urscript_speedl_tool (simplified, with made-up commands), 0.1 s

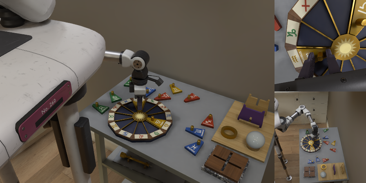R 15 698 910, 0 100 0, 2 0 -100, 27. Base. Camera 1609, 0 57 82, 100 -1 0

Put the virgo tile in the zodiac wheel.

speedl(in_tool([0.000, 0.000, -0.109, 0.00, 0.00, 0.00]), a=5)
rq_move(191)
set_base([0.000, 0.000, 0.00])
